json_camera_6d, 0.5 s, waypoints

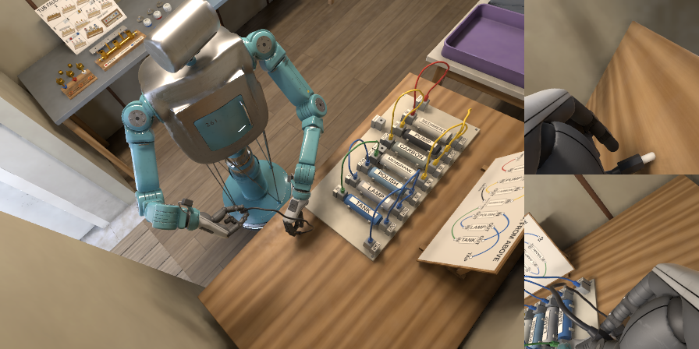R -59 115 919, 76 -45 46, 52 86 -1, 3, tips 16 34 124, 16 58 126, 7 45 63. L 132 205 1134, 31 74 59, 64 -62 45, 18, tips 15 -24 124, 15 -70 125, 7 -43 74. Base. Camera 1147, -20 -46 -87
{"right": {"position": [-0.059, 0.115, 0.919], "rotation": [0.384, -0.246, -0.890, 0.517, 0.856, -0.013], "gripper": 0.003, "thumb": [0.016, 0.034, 0.124], "index": [0.016, 0.058, 0.126], "middle": [0.007, 0.045, 0.063]}, "left": {"position": [0.132, 0.205, 1.134], "rotation": [-0.699, -0.239, 0.674, 0.643, -0.623, 0.446], "gripper": 0.018, "thumb": [0.015, -0.024, 0.124], "index": [0.015, -0.070, 0.125], "middle": [0.007, -0.043, 0.074]}, "base": [0.000, 0.000, 0.000]}

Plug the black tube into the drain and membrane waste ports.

{"right": {"position": [-0.059, 0.115, 0.919], "rotation": [0.384, -0.246, -0.890, 0.517, 0.856, -0.014], "gripper": 0.000, "thumb": [0.018, 0.051, 0.118], "index": [0.019, 0.041, 0.120], "middle": [0.007, 0.045, 0.063]}, "left": {"position": [0.137, 0.218, 1.143], "rotation": [-0.697, -0.237, 0.677, 0.644, -0.622, 0.445], "gripper": 0.018, "thumb": [0.015, -0.024, 0.125], "index": [0.015, -0.070, 0.125], "middle": [0.007, -0.044, 0.074]}, "base": [0.000, 0.000, 0.000]}
